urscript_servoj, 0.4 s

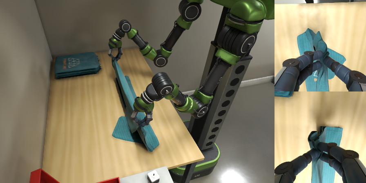R joints 15 18 122 16 -100 165, 547 -317 1017, 3 0 -100, -99 -14 -3, 0, tips 0 -10 144, 12 3 146, -12 5 146. L joints 14 17 124 14 -100 167, 543 302 1016, 4 0 -100, 99 -13 4, 0, tips 0 14 145, 12 -3 146, -12 -3 146. Torso joints 602. Base. Camera 742 881 1716, -22 -74 -64, -96 28 1
servoj([0.2670, 0.3171, 2.1316, 0.2708, -1.7502, 2.8752]) # right
rq_move(255) # right
set_thumb([0.000, -0.010, 0.144]) # right
set_index([0.012, 0.003, 0.146]) # right
set_middle([-0.012, 0.005, 0.146]) # right
servoj([0.2359, 0.3001, 2.1574, 0.2487, -1.7504, 2.9072]) # left
rq_move(255) # left
set_thumb([0.000, 0.014, 0.145]) # left
set_index([0.012, -0.003, 0.146]) # left
set_middle([-0.012, -0.003, 0.146]) # left
set_torso([0.602])
set_base([0.000, 0.000, 0.0000])

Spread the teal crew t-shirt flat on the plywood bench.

servoj([0.2448, 0.3551, 1.9910, 0.2438, -1.6993, 2.8671]) # right
set_thumb([0.000, 0.020, 0.125]) # right
set_index([0.012, -0.020, 0.132]) # right
set_middle([-0.012, -0.021, 0.131]) # right
servoj([0.2159, 0.3358, 2.0188, 0.2236, -1.6957, 2.8965]) # left
set_thumb([0.000, -0.020, 0.124]) # left
set_index([0.012, 0.022, 0.131]) # left
set_middle([-0.012, 0.022, 0.131]) # left
set_base([0.000, 0.000, -0.0004])
